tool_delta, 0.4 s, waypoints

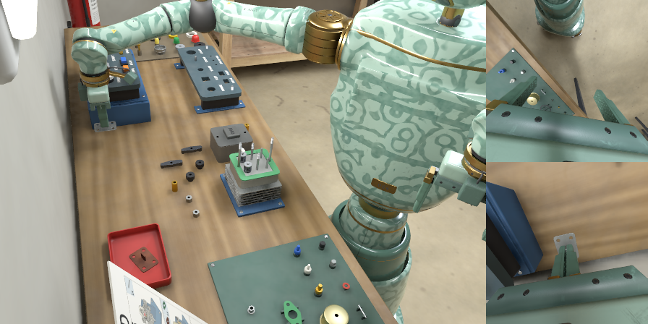R -324 661 914, 0 100 1, 30 1 -95, 2. L 411 542 510, -1 100 0, 86 1 -50, 110. Base. Camera 740, 4 65 76, 100 -6 0

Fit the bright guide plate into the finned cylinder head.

R520539426500500467499 L500500500 B500500500
